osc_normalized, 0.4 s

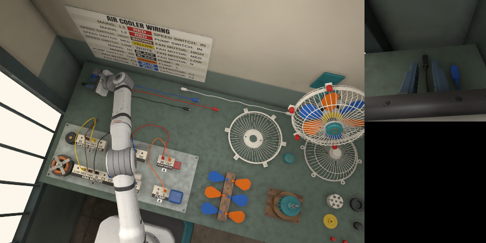R 720 427 39, 1 85 -53, 100 -2 0, 22. Base. Camera 313 -116 1255, 26 6 -96, 24 -97 0

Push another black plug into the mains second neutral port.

[-0.007, 0.136, -0.097, 0.000, 0.000, 0.000, 0.61, 0.000, 0.000, 0.000]
